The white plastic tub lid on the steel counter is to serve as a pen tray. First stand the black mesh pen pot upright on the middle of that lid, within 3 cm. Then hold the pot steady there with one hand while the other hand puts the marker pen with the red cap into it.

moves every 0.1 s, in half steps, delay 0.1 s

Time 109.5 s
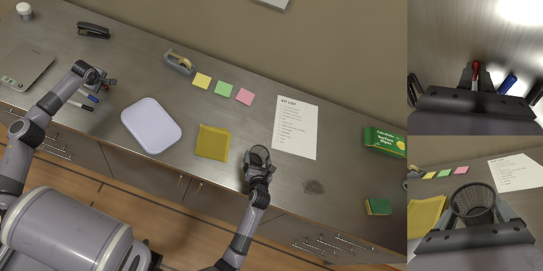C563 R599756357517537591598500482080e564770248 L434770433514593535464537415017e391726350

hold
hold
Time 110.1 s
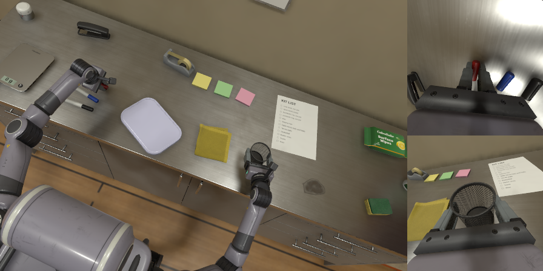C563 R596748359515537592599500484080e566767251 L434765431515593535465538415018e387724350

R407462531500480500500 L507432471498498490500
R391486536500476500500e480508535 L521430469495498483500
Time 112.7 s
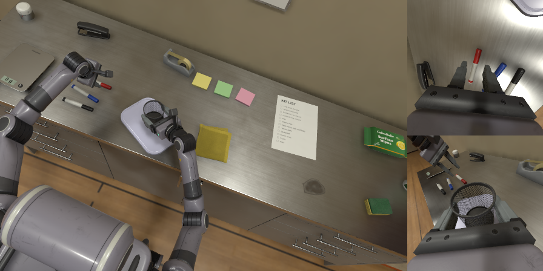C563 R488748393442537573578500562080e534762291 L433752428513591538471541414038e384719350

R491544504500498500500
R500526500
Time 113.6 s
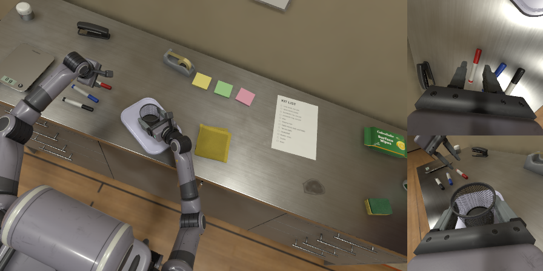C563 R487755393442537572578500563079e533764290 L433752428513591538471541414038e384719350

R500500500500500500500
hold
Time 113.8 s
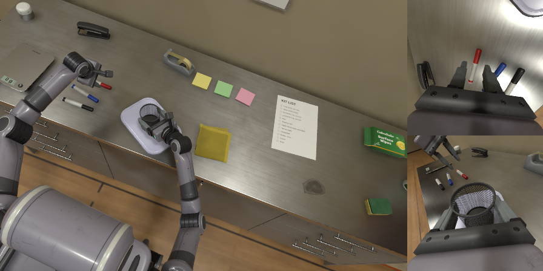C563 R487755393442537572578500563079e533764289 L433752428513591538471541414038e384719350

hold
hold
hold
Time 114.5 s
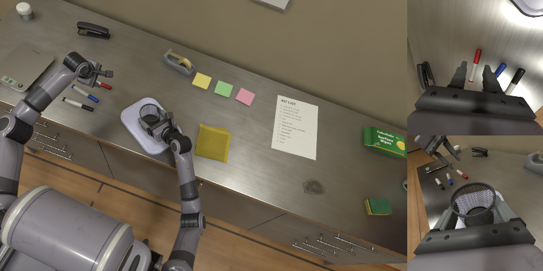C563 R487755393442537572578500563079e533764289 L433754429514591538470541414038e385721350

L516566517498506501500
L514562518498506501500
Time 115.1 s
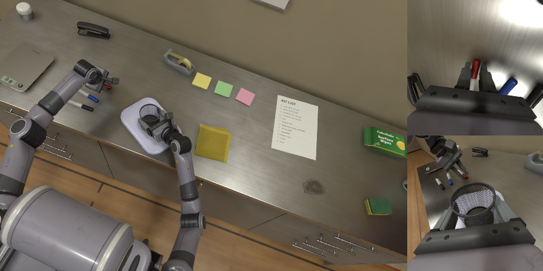C563 R487755393442537572578500563079e533765289 L437770434515592536466539415022e394725351

L501506502
hold
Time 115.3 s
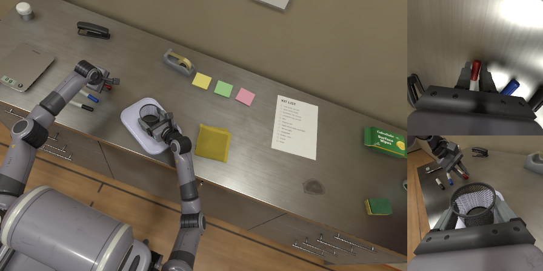C563 R487755393442537572578500563079e533765289 L437770434515592536466539415022e394725351

hold
L501506502502500499489
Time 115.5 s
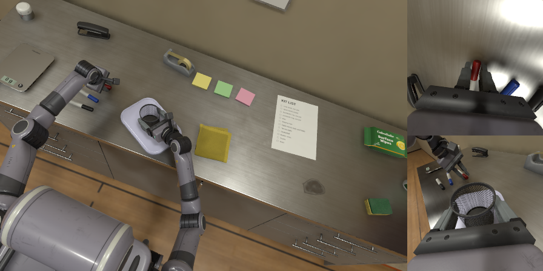C563 R487755393442537572578500563079e533765289 L437770434514592536465539415022e394725351

hold
hold
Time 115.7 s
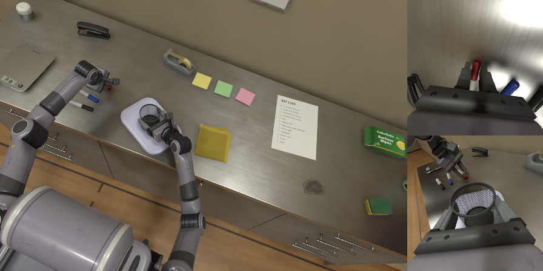C563 R487755393442537572578500563079e533765289 L437770434515592537466540415021e393725351

hold
hold
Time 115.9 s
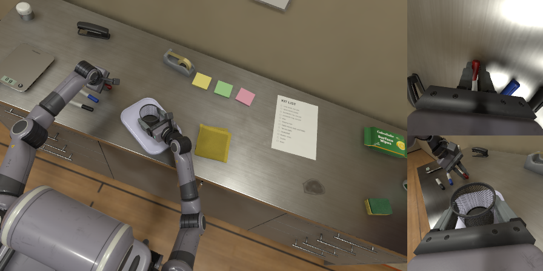C563 R487755393442537572578500563079e533765289 L437770434515592537466540415017e393725350

hold
L496480491500500500493
L494454481499500498500
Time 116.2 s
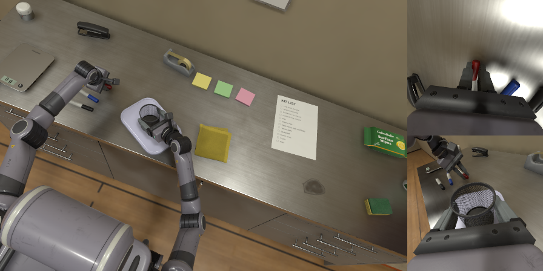C563 R487755393442537572578500563079e533765289 L437770434515592537466540415017e392725350

L502424469499498492500
L517410458495496483500
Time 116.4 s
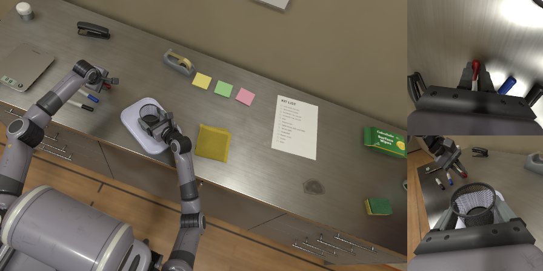C563 R487755393442537572578500563079e533765289 L436764431516592537466540415017e387723350

L540408452492494471500
L562416452489490459500
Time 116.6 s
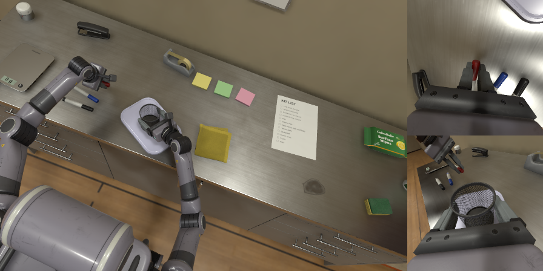C563 R487755393442537572578500563079e533765289 L438754427522591536471541414017e384721350

L577420452485488450500
L580424453484488448500
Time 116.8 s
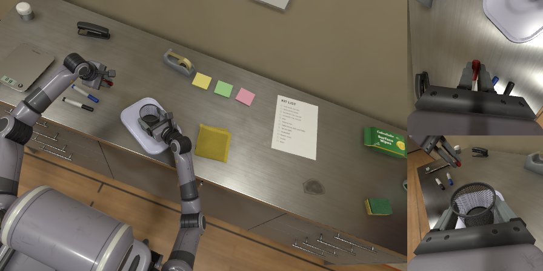C563 R487755393442537572578500563079e533765289 L446746421535587533482541411017e383721350

L582426452486488447500
L584424453487488445500
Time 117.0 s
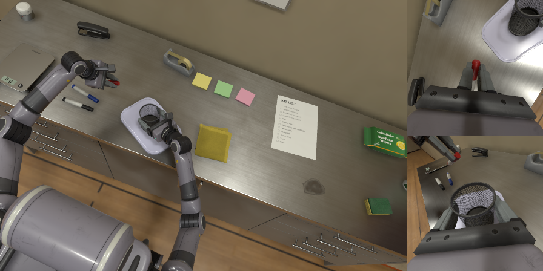C563 R487755393442537572578500563079e533765289 L455738416550581531494539408017e382722350

L582426454485488445500
L584426453484488444500e507532497
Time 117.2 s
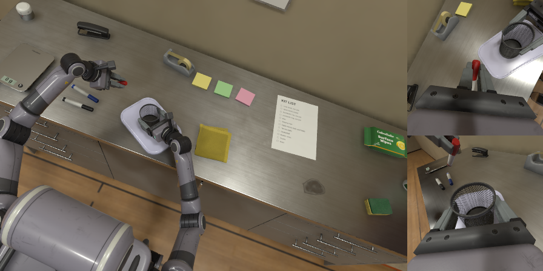C563 R487755393442537572578500563079e533765289 L463730411564571530505534406017e382724350

L586430452486486443500e512538497
L588436451485486441500e515548494
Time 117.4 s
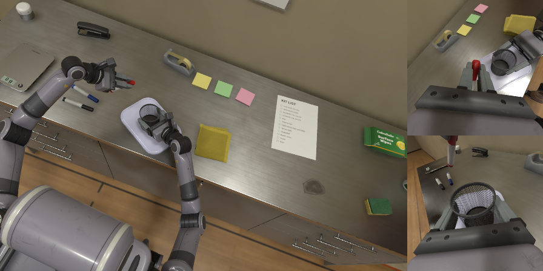C563 R487755393442537572578500563079e533764289 L472722406576558529516527405017e383728349

L585446450485486439500
L581456454484486444500
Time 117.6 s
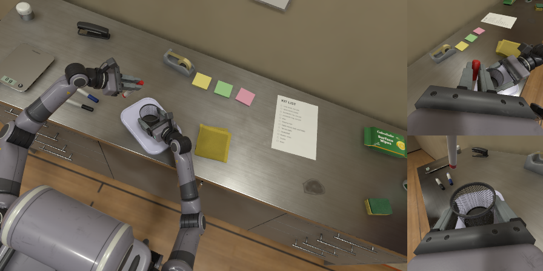C563 R487755393442537572578500563079e533765289 L482715401585542531526517405017e385733349

L563468464487490455500
L544478475492494466500
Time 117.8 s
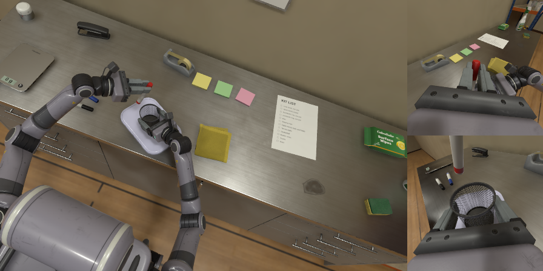C563 R487755393442537572578500563079e533765289 L490711396591526533533506406017e388737348

L523490488497496482500
hold
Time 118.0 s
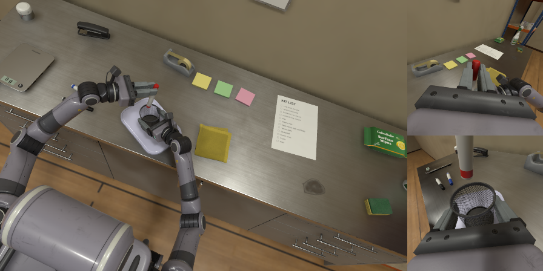C563 R487755393442537572578500563079e533765289 L494709394592517534535501406017e389740347

hold
L500502500
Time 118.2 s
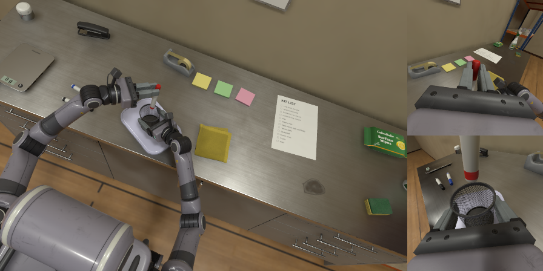C563 R487755393442537572578500563079e533765289 L494709394592516535535500406017e389740347

L500506500498500501500
L498528501497500503500
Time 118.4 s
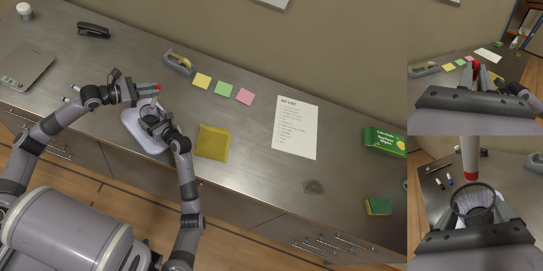C563 R487755393442537572578500563079e533765289 L494709393592517535535500406017e389740347

L496554500498500505500
L496578500497500508500
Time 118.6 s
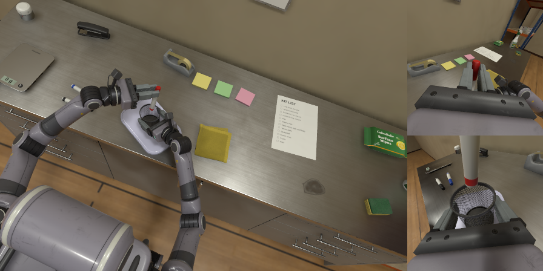C563 R487755393442537572578500563079e533765289 L494714393592519535535500406017e388742346

L496590500496500511500
L496594500496500511500
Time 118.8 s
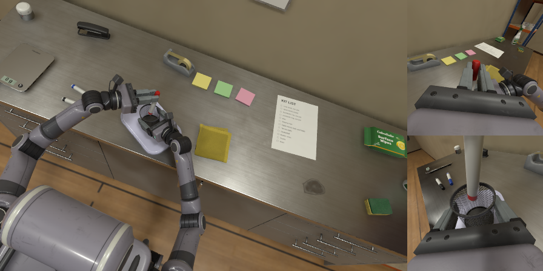C563 R487755393442537572578500563079e533765289 L493724393591523535535500407017e387746345

L497590499496500511500
L497574499497500508500
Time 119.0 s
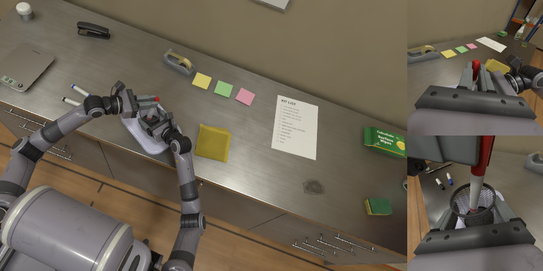C563 R487755393442537572578500563079e533765289 L493733393590526534535500406017e385749343

L497550499499500503519
L498526501
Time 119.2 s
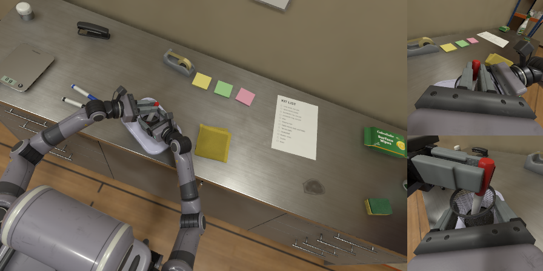C563 R487755393442537572578500563079e533765289 L493739393590528534535500406017e384751342

hold
hold
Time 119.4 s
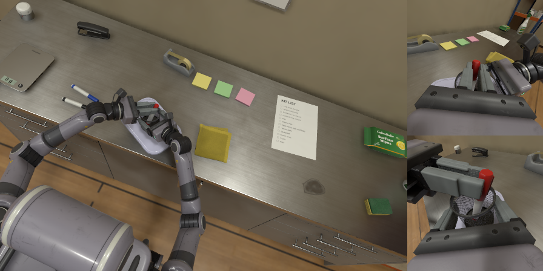C563 R487755393442537572578500563079e533765289 L493740393590527534535500406035e384752342

hold
L500500500
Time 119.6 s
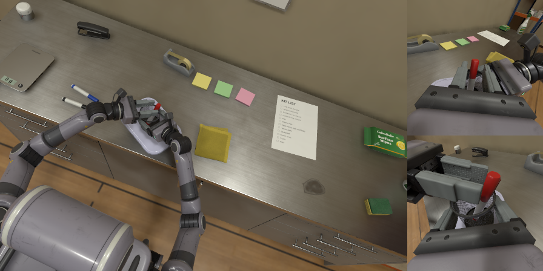C563 R487755393442537572578500563079e533764289 L493740393590527534535500406036e384752342

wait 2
R501502502500500500515 L484490494
L466478486
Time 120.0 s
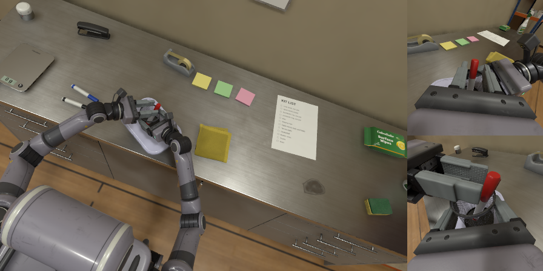C563 R487755393441537572578500563079e533764289 L492739393590527534535500406036e383752341

L446464480
L432456475
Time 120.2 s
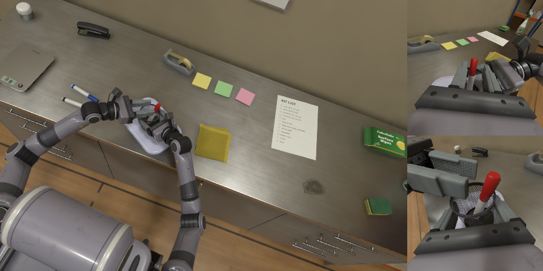C563 R487755393442537572578500563093e533765289 L486736391590527534536500407036e378751341

L426452471
R501496497 L429456472501502502500
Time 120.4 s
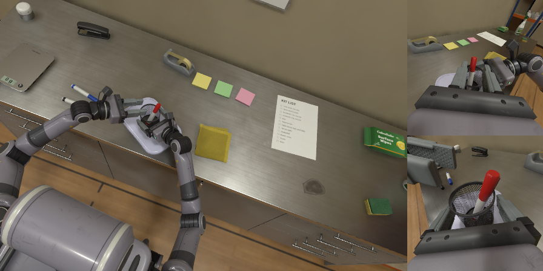C563 R487756393442537572578500563094e533765289 L478731388590527534536500407036e371749340

R514488483 L442466477
R532480462 L461476484
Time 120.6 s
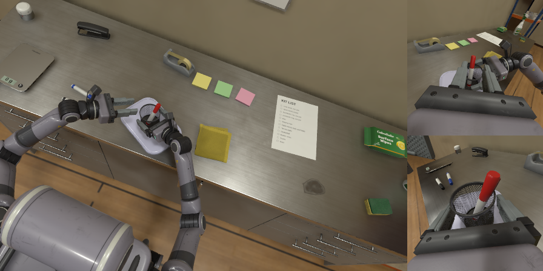C563 R488755392442537572578500563094e534765288 L471727385590528534535500406036e365747338

R549468442 L481488491
R561458428
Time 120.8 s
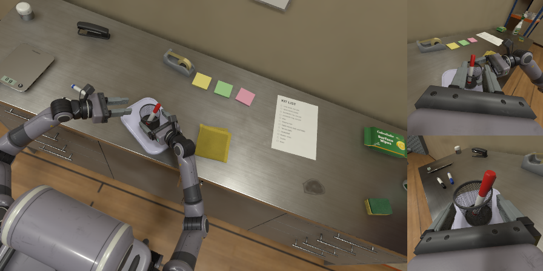C563 R493751386442537572578500563094e539766285 L469725384590528534535500406036e363746338

R562448427
R556442432
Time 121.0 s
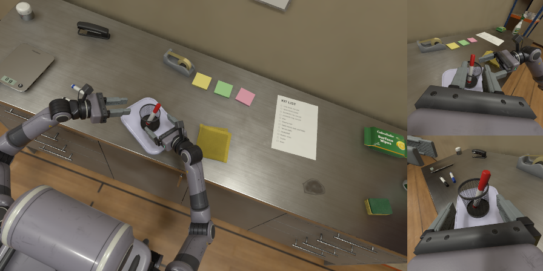C563 R499746378442537573578500563094e545767281 L469725384590528534535500406036e363746338

R542450447
R530462463e521494489
